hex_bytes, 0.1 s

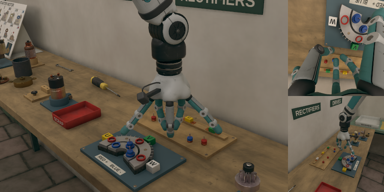R 44 407 726, 0 100 0, 8 0 100, 23, tips 0 -20 146, 111 -36 131, 12 15 147, -11 16 146, -112 -37 129. Camera 1309, -2 40 92, 100 5 0

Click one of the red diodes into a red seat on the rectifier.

6FC86E822803807830D9D800800800800800800800800800800800800800800800
